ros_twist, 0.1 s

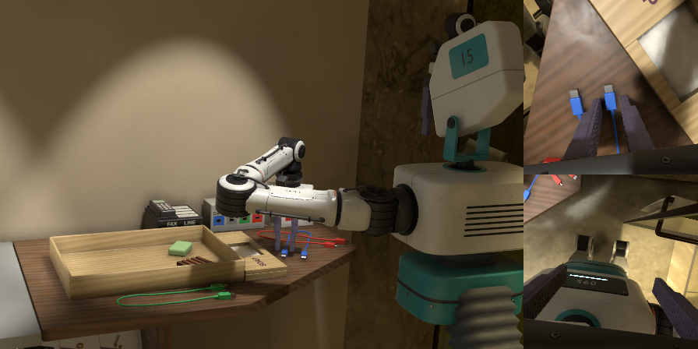R 215 -50 359, 0 0 -100, 0 -100 0, 128. L 376 314 28, 1 0 -100, 45 90 0, 27. Base. Camera -1368 1054 642, 91 -35 -22, -35 -94 4

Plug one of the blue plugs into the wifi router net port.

right_twist: {linear: {x: 0.000, y: 0.000, z: 0.000}, angular: {x: 0.00, y: 0.00, z: 0.00}}
right_gripper: {position: 0.128}
left_twist: {linear: {x: 0.000, y: -0.003, z: -0.048}, angular: {x: 0.00, y: 0.00, z: 0.00}}
left_gripper: {position: 0.000}
cmd_vel: {linear: {x: 0.000, y: 0.000}, angular: {z: 0.00}}
